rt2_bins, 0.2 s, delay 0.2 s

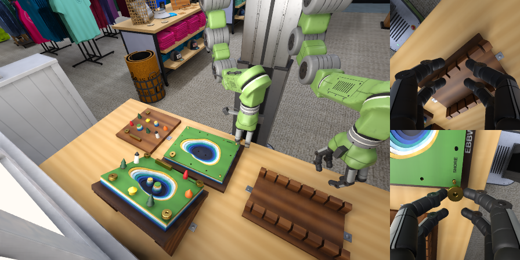R 418 108 93, 0 -1 -100, -99 -16 0, 22, tips 18 -18 147, 18 20 147, -18 18 146, -18 -19 146. L 455 386 131, 0 -1 -100, 66 75 -1, 31, tips 18 24 146, 18 -24 147, -18 -23 147, -18 24 147. Base. Camera 873 235 622, -55 -44 -71, -54 83 -10

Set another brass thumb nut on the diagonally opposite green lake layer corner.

0 128 128 128 128 128 128 241 128 128 128 128 128 128 128 128 128 128 128 128 128 128 128 128 128 128 191 128 128 128 128 128 128 128 128 128 128 128 128 128 128 128
